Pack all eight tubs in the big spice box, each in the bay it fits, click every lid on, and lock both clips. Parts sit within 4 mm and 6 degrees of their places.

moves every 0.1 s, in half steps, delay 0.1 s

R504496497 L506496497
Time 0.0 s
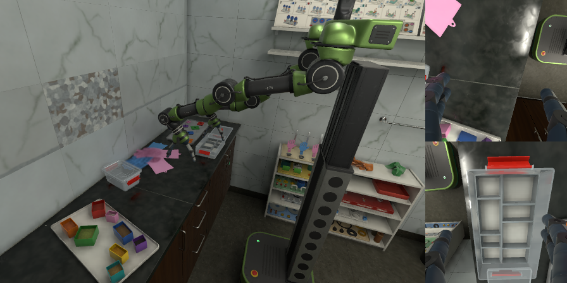C528 R508689619500600500404500527126t500425646i512574647m488574647e566604589 L462667511500600499596499473126t500575645i512426647m488426647e515568487

B502502501
B506508504
B511515509
B517523514
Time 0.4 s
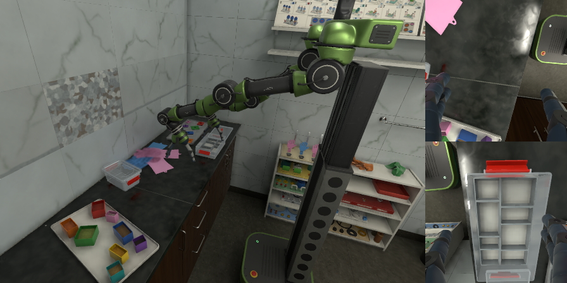C528 R506689617499600499404500526126t500425646i512574647m488574647e564604588 L460667509500600499596499474126t500575645i512426647m488426647e514570486

B523531518
B527538521
B531543525
B534547528
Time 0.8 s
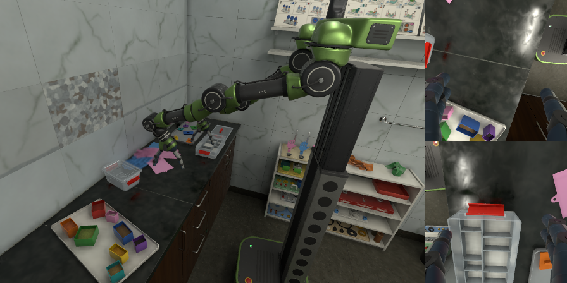C528 R485689597500600500402500521126t500425646i512574647m488574647e547603574 L446667487501600499598499479126t500575645i512426647m488426647e503570470

B537551530
B538554531
B539556532
B540556532
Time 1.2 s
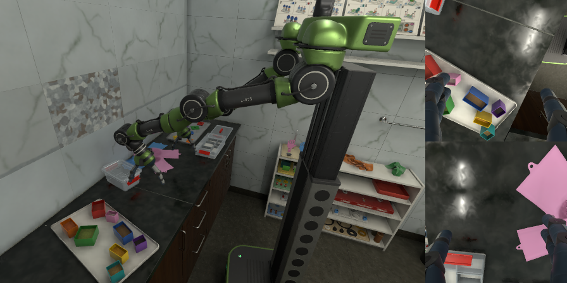C528 R456689566500600500401500512126t500425646i512574647m488574647e521604549 L427667453501600499599499488126t500575645i512426647m488426647e486570441

B540555532
B538553531
B536551530
B533547527
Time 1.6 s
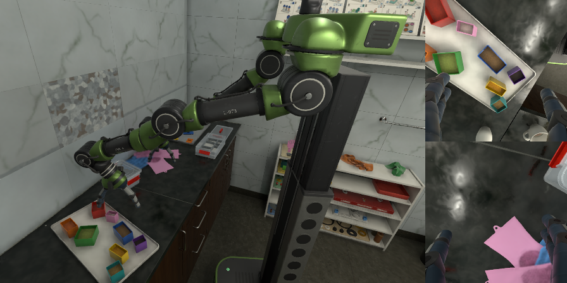C528 R428689530500600500400500502126t500425646i512574647m488574647e494604520 L409668414501600500600499498126t500575645i512426647m488426647e469570409

B530541524
B525534520
B521528517
B515521513
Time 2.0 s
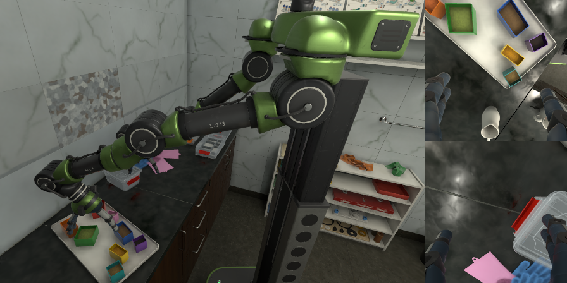C528 R410689502500600500400500495126t500425646i512574647m488574647e477604495 L400668385501600500600499505126t500575645i512426647m488426647e459569383

B510514508
hold
hold
hold
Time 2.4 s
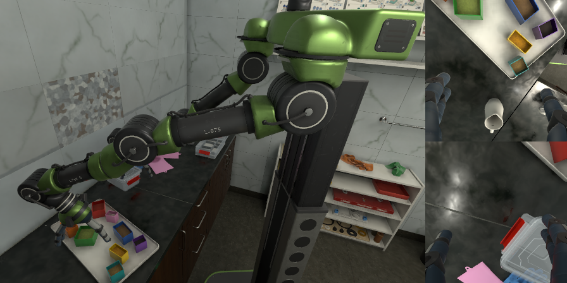C528 R405689494500600500400500493126t500425646i512574647m488574647e470604486 L397668377501600500600499507126t500575645i512426647m488426647e456569373

hold
hold
hold
hold
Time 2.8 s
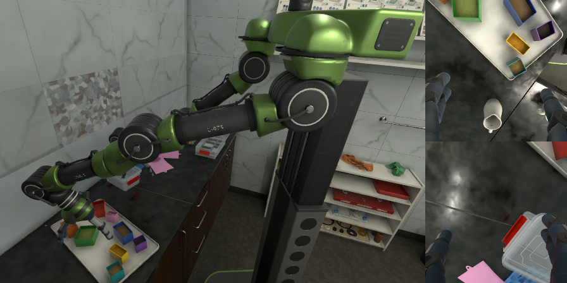C528 R406689495500600500400500493126t500425646i512574647m488574647e470604486 L398667378501600499600499507126t500575645i512426647m488426647e457570374

hold
hold
L511494501
hold
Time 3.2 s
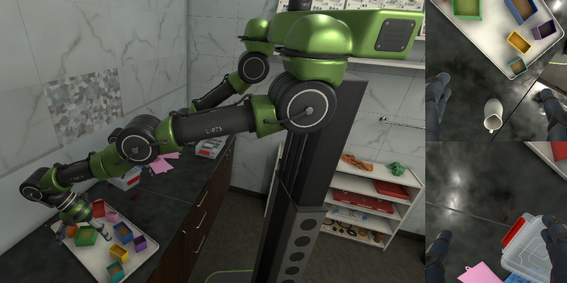C528 R406689494500600500400500493126t500425646i512574647m488574647e470604486 L398668377501600500600499507126t500575645i512426647m488426647e456570373

hold
hold
R487496500502498517500 L497494494500498504500
R471492503503496536500 L483492489501496510500
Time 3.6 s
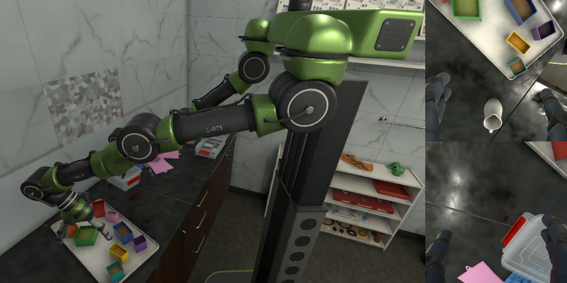C528 R406689495499600500400499493126t500425646i512574647m488574647e470604486 L398667378501600500600499507126t500575645i512426647m488426647e456569374

R469478503504494543500 L469490481500496516500
R475460504504494543500 L459488471500494521500e515542481
R483446502505494537500 L454484463500494525500e529578477
R487442502505494532500 L451478460501492528500e536584476
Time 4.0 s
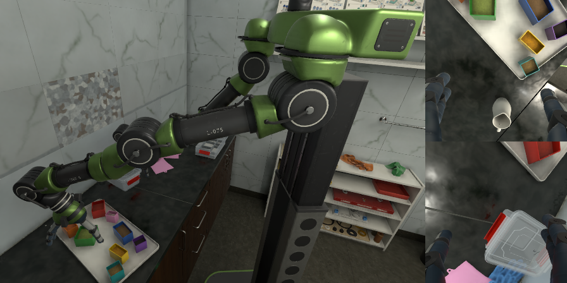C528 R399685496476597501403476490126t500425646i512574647m488574647e480613485 L391666374492600500599508510126t500575645i512426647m488426647e457571372

R488440500504494530500 L450474457500492530500e529560477
R494440494505492528500t500502501i500499501m500499501 L445464450500492534500
R499438481509484525500t500507503i500495502m500495502 L440450438499490540500
R503438465511474522500t500505500i500495500m500495500 L442436427497488546500
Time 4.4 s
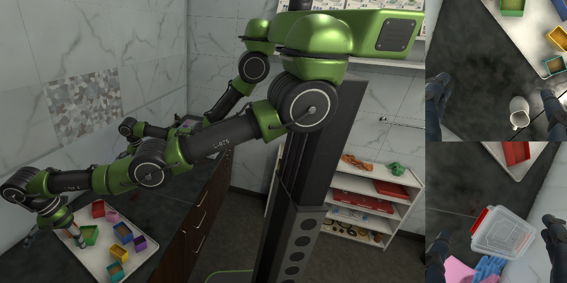C528 R397675495459591503410460485126t500426646i512574647m488574647e490620484 L380662367474597499596526514126t500575645i512426647m488426647e463584368

R508446447514464517500t500503499 L453416415495488554500
R515456431517456511500 L467398407495486559500
R518468421518452505500t500502499i500498499m500498499 L490382406493486560500
R517476418517452502500t500502500i500499500m500499500 L511372408493486560500
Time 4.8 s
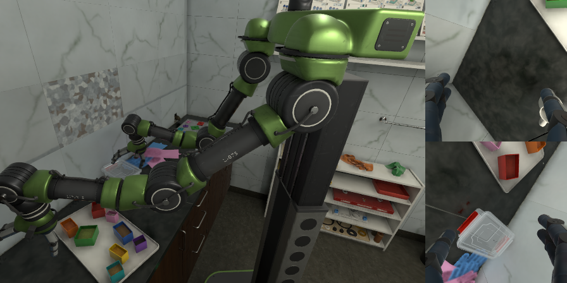C528 R398666486450587500420454462121t500430646i512568647m488568647e497624481 L371647352446584494582554520126t500575645i512426647m488426647e472597362

R517484418515454497500t500514503i500490502m500490502 L536366417490486556500
R517488418514454496500t500504500i500496500m500496500 L554366427491486554500
R517490418515456494500t500503499 L570368438491486550500
R517492418515456494500t500503498i500496499m500496499 L582370445490488547500
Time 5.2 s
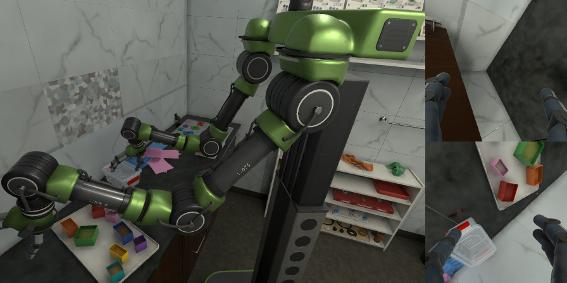C528 R401663472452588494433459437106t500439647i512562648m488562648e500625476 L377624337423561484558579523126t500575645i512426647m488426647e486611358

R518494416514458492500t500502499i500498499m500498499 L596374454490488544500
R518494416512458491500t500504499i500493499m500493499 L602378462488488543500
R517494418512460491500t500505500i500496500m500496500 L609382471487488541500
R517494418512460491500i500492500m500492500 L612388479488490539500
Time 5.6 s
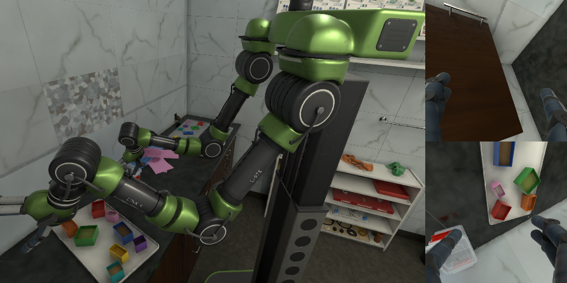C528 R404662457458590490450468419099t500441645i512557647m488557647e500625471 L393602329411538475533592520126t500575645i512426647m488426647e499620357

R516494420512462491500t500506500i500495500m500495500 L606402485489492533500
R517496418510462490500t500505500i500492500m500492500 L593420492492494527500
R517496418510464490500t500505500i500495500m500495500 L568442496494494519500
R516494420508464489500t500505500i500495500m500495500 L546462500495496513500
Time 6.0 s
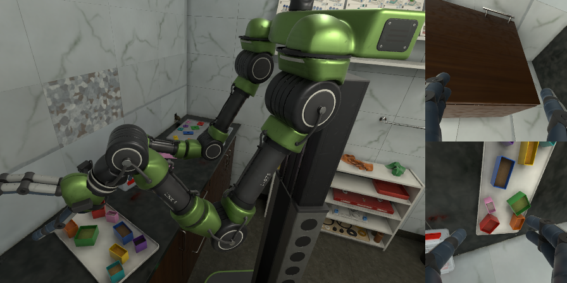C528 R407662442466593488469477408085t500448645i512550647m488550647e499623465 L410586326407519469515598516126t500575645i512426647m488426647e509625358

R516494420508464489500t500505500i500495500m500495500 L524478502
R518494421508466489500t500509500i500495500m500495500
R519494419508466489500t500505500i500495500m500495500
R521494420508468486500t500508500i500492500m500492500
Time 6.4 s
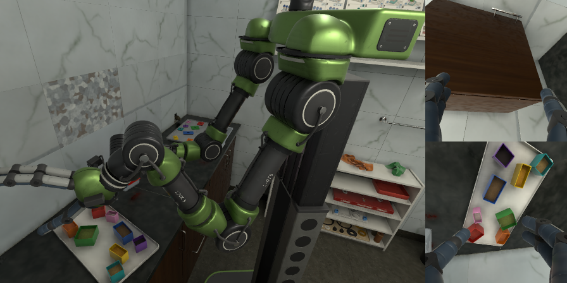C528 R410661428476596487488484402073t500455645i512545647m488545647e497621459 L414582326407515468510598514126t500575645i512426647m488426647e512626358

R520494422508468486500i500495500m500495500 L504498502
R520494422508470486500t500509500i500492500m500492500
R521494423509470484500t500505500i500495500m500495500
R521492423509470484500t500505500i500491500m500491500
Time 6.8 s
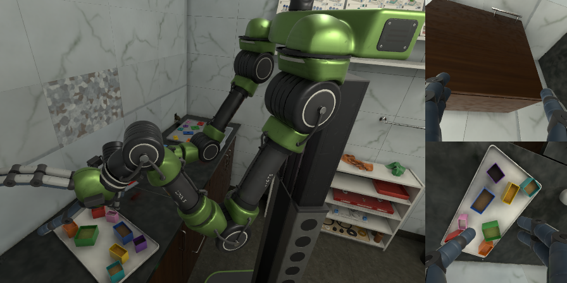C528 R413660414486598489505489401058t500463645i512537647m488537647e494617451 L414582326407515468510598514126t500575645i512426647m488426647e512626358

R522494426510472482500t500505500i500495500m500495500
R524494427510472482500t500505500i500495500m500495500
R521494427506470485500t500505500i500495500m500495500
R518494425503466490500t500505500i500495500m500495500
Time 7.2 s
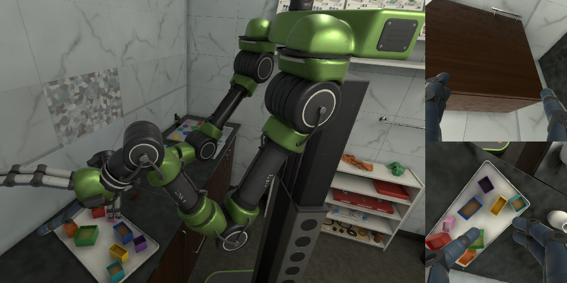C528 R417660401498600494522494403046t500468646i512531647m488531647e490610442 L414582326407515468510598514126t500575645i512426647m488426647e512626358

R515496426500462496500t500505500i500495500m500495500
R514498424498460499500t500509500i500495500m500495500
R513500423498460499500t500505500i500495500m500495500
R512502424497460501500t500505500i500495500m500495500
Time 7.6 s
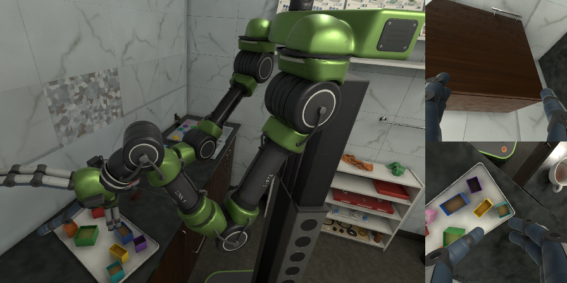C528 R419659387503600495543494410033t500475646i512525647m488525647e489605435 L414582326407515468510598514126t500575645i512426647m488426647e512626358

R510506432497464501500t500505500i500495500m500495500
R510510444497468501500t500505500i500495500m500495500
R508510461498478499500t500505500i500495500m500495500
R506512476500486500500t500504499i500497499m500497499
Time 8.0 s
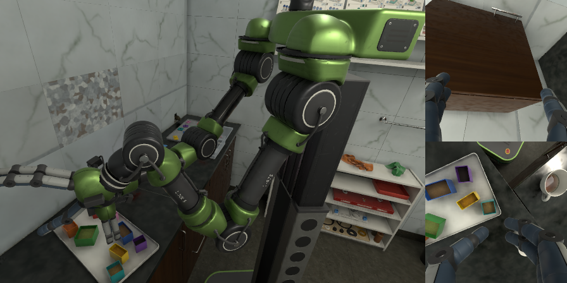C528 R421661376505600495561493421022t500481646i512520647m488520647e489600428 L414582326407515468510598514126t500575645i512426647m488426647e512626358

R504506489499492502500t500510497i500492498m500492498
R504504497t500501500i500498500m500498500
Rt500503499i500497499m500497499
Rt500496502i500501501m500501501
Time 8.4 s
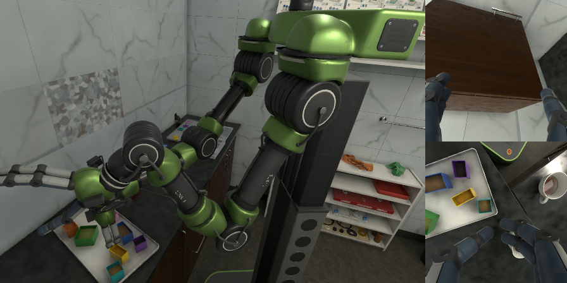C528 R421662373505600495565493424011t500487644i512515646m488515646e489598426 L414582326407515468510598514126t500575645i512426647m488426647e512626358

Rt500497501
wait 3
R504496505 L504496505
hold
hold
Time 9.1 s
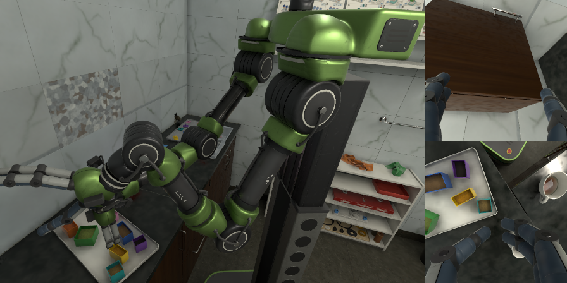C528 R421662373504600495565493424015t500484645i512515647m488515647e489599426 L414582326407515468510598514126t500575645i512426647m488426647e512626358

hold
R503498504
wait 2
R503500504 L503500504
R503510504e495506497 L503510504e498512499
R503524504e495520497 L503524504e498526499
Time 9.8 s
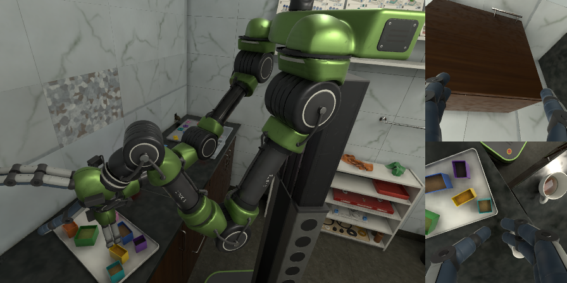C528 R421662373504600495565493424015t500484645i512515647m488515647e489599427 L414582326406515468510598514126t500575645i512426647m488426647e512626358

R504538502e495534497 L504538502e498540499
R502552501e495540497 L504552502e504550500
R502558501e495544497 L504558502e508554502
R503556504e496546498 L503556504e504554502
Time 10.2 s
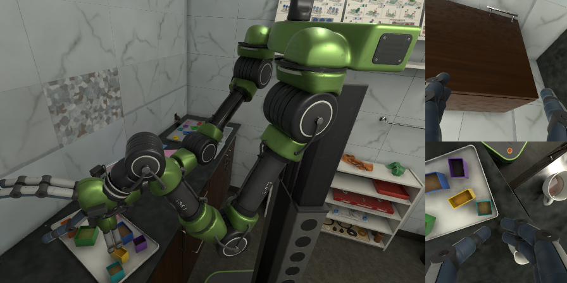C528 R421670373505600495565493424015t500484645i512515647m488515647e489604427 L414590326407515468510598514126t500575645i512426647m488426647e513632359

R503550504e496546498 L503550504e500550500
R503548504e496546498 L503548504e498550499
R503548504e496546498 L503548504e498550499
R503546504e496546498 L503546504e496550498
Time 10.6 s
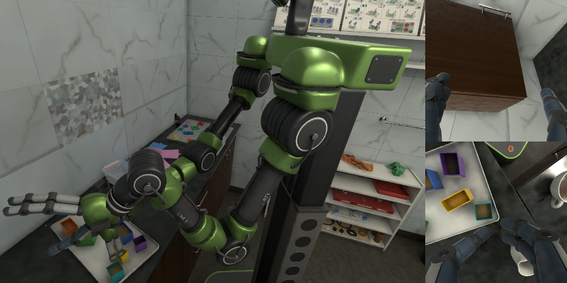C528 R421679373504600495565493424015t500484645i512515647m488515647e489613427 L414599326407515468510598514126t500575645i512426647m488426647e514641359

R504548502e496546498 L504546502e496550498
R504548502e496546498 L504546502e496550498
R504550502e496546498 L504550502e500552500
R503548504e496546498 L501548503e498550499
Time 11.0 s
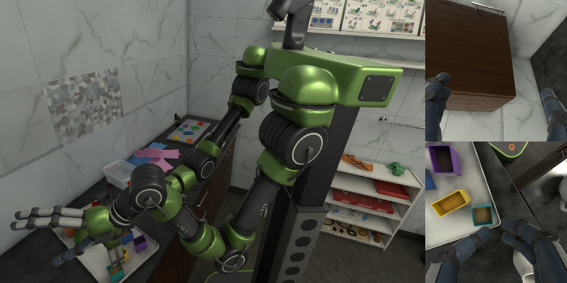C528 R421688373504600495565493424015t500484645i512515647m488515647e489622427 L415608326406515468510598514126t500575645i512426647m488426647e514650359

R503546504e496544498 L501546503e498550499
R503544504e496544498 L503544504e496548498
R501544503e496544498 L503544504e498548499
R501540503e496544498 L503540504e492546498
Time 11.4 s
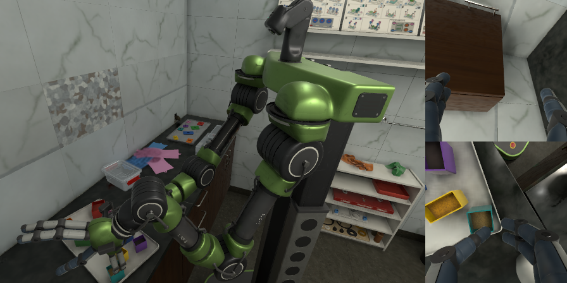C528 R421695374504600495565493424015t500484645i512515647m488515647e489630427 L414615326406515468510598514126t500575645i512426647m488426647e514659359

R502530501e496540498 L504528502e487540495
L504514502
R504504502
hold
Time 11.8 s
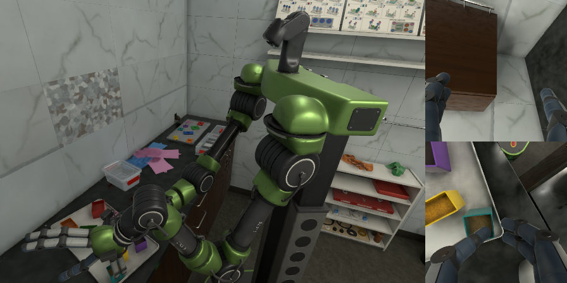C528 R421701373504600495565493424015t500484645i512515647m488515647e489638427 L414621326406515468510598514126t500575645i512426647m488426647e512666358

hold
hold
hold
R501500503 L501500503
R498504504
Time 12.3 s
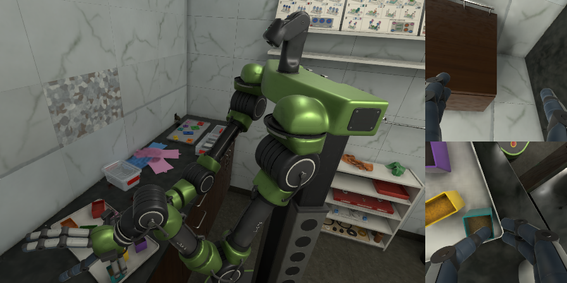C528 R421701373504600495565493424015t500484645i512515647m488515647e489638427 L415621326406515468510598514126t500575645i512426647m488426647e512666358

R497512505
R494520506
R494528506
R497528505
